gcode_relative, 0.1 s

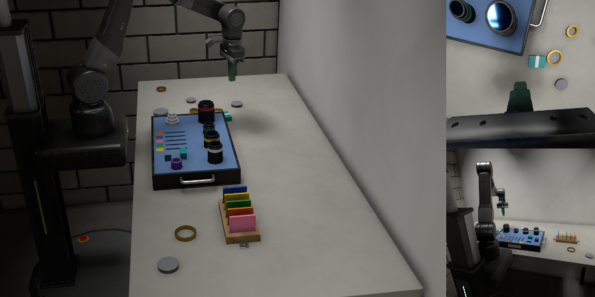R 570 106 193, 0 0 -100, -31 95 0, 0. Base. Camera 313 -1698 903, 11 87 -49, 99 -13 -1

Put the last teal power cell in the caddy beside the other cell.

G91 G1 X-1.4 Y3.7 Z0.0 A-1.6 B1.0 C3.0 S40.0
